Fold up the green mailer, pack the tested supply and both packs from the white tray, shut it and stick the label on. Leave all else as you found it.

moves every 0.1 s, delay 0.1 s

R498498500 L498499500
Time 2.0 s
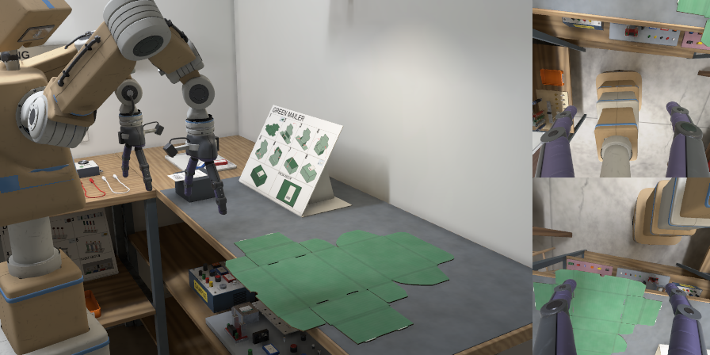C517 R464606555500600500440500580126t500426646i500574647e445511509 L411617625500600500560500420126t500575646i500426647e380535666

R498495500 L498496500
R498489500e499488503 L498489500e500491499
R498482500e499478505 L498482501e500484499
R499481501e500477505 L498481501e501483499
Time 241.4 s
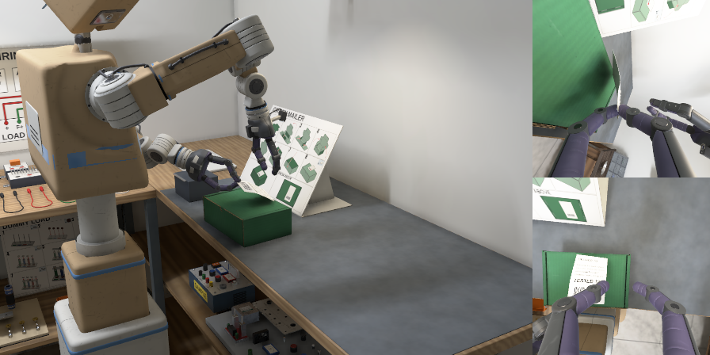C517 R499614634517598511554500416034t500475646i500525647e489524576 L476626646590535476539408510000t500502643i500492644e382606712

R492513526 L497509499495500508500
R491515528 L497510499495500509500
R492517526 L497510498495500509500
R492519519 L498509498495501508500e506492506
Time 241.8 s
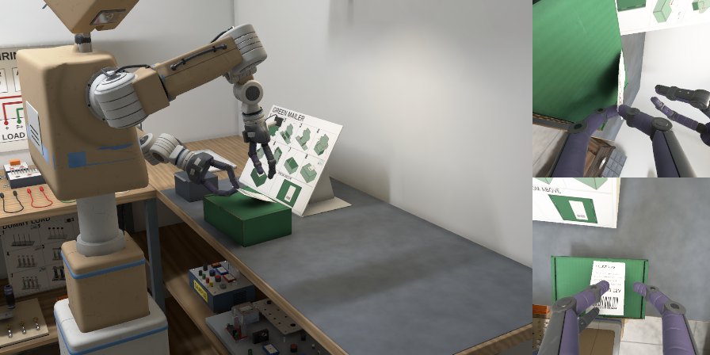C517 R496620645516598511554500416034t500475646i500525647e485530587 L475631646586544473549414517000t500502643i500492644e382605714

R492521513 L499508498496501507500e507492506
R493523509 L499507498497500506500e506494504
R494523507 L499505499497500505500
R497522503 L499502499
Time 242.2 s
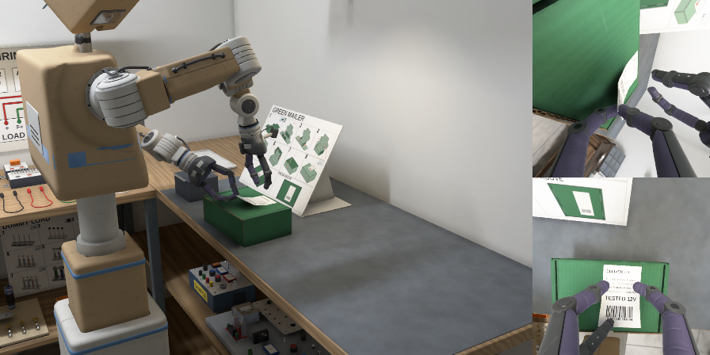C517 R493632652517598511554500416034t500475646i500525647e481539596 L475635645581550470557421523000t500502643i500492644e384602715

R498520500
R499515499
R499509499
R499506498
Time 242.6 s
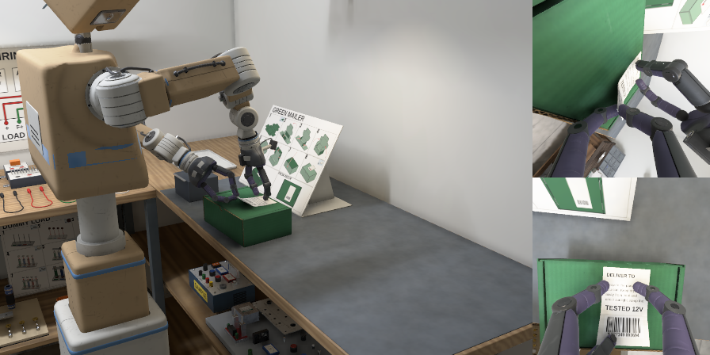C517 R493639652517598511555500416034t500475646i500525647e481544597 L475636645581551469558422523000t500502643i500492644e384602716

R499503498
R499503498
hold
hold
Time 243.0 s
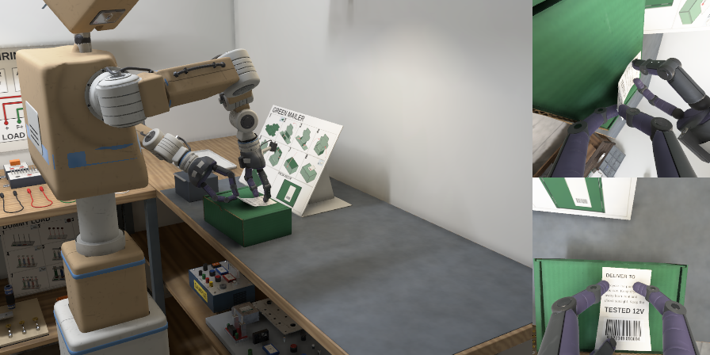C517 R493639652517598511555500416034t500475646i500525646e481544597 L475636645581550469558422523000t500502643i500492644e385602716

Lt500484491i500525486
Lt500494497i500509496
Lt500501500i500499500
Ri500501501 Lt500503500i500497500
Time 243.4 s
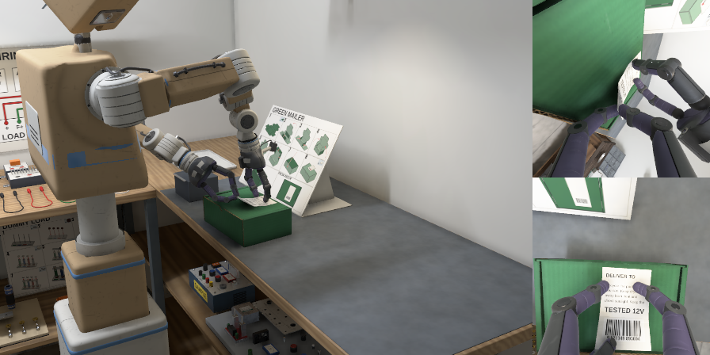C517 R493639652517598511555500416034t500475646i500525646e481544597 L474636645581550469558422523000t500503644i500491644e385602716

Lt500504500i500496500
Rt500499500
hold
hold
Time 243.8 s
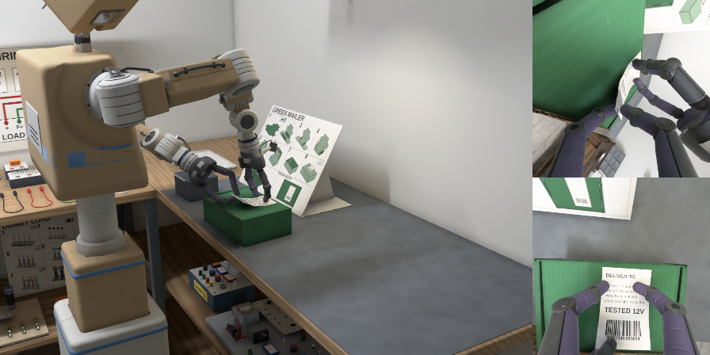C517 R493639652517598511555500416034t500474646i500525646e481544597 L474636645581551469558422523003t500507644i500488644e385602716

Li500499500
hold
Ri500502501
hold
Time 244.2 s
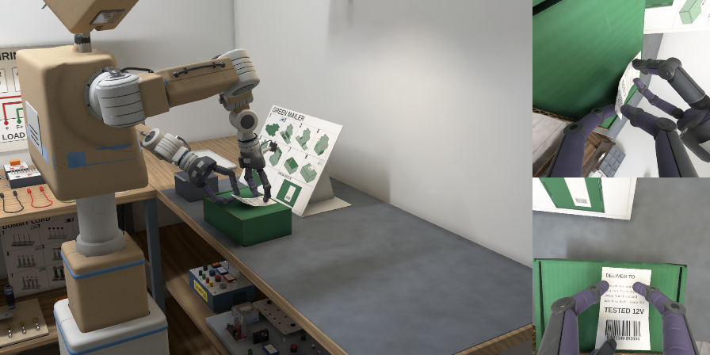C517 R493639652517598511555500416034t500474646i500524646e481544597 L474636645581551469558422523004t500507644i500487644e385602716

Rt500500501
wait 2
R499503499i500502501 L498499498
R499504498 L495499497i500501500
Ri500502501 L493499497
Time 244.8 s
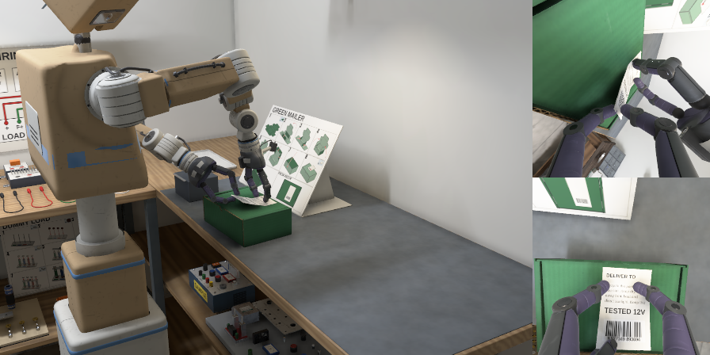C517 R493639652517598511555500416034t500475646i500525646e481544597 L474636645581551469558422523004t500507644i500486645e384602716

R500504498 L491499496
L489498495
L486498495i500500499
L484498495
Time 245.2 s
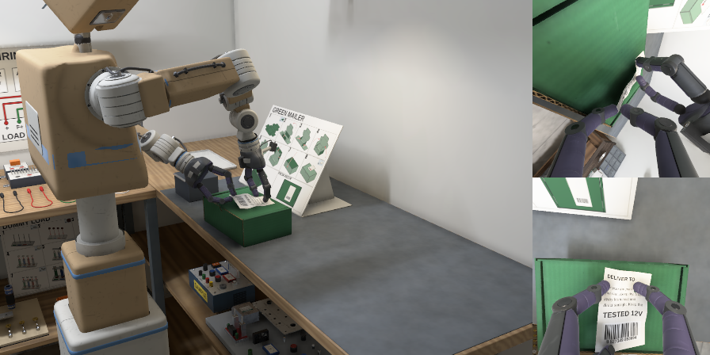C517 R492639652517598512555501416033t500475646i500525646e481544597 L471636644581550470558421523003t500507644i500488645e383603715

Rt500498500 L485498497t500505501
R500504498499500500500 L487498497t500507501i500499501
L490498497t500507502i500498502
Ri500503502 L495499498t500505501i500498502
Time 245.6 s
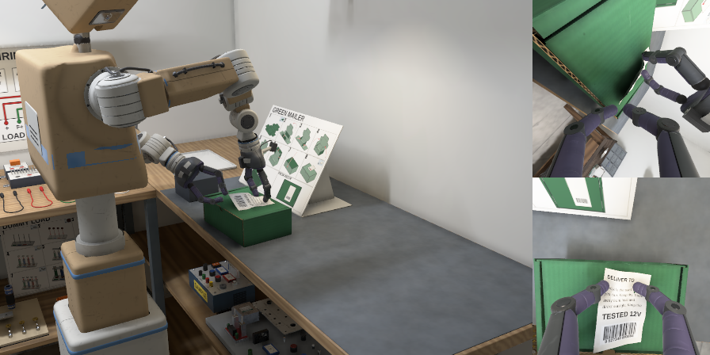C517 R493640652517598511554500416034t500474646i500524646e481545597 L465635643581551469558422523009t500512645i500487645e379604716

hold
Rt500500501 L499499499i500499501
Ri500504502
R499502498 L499499500
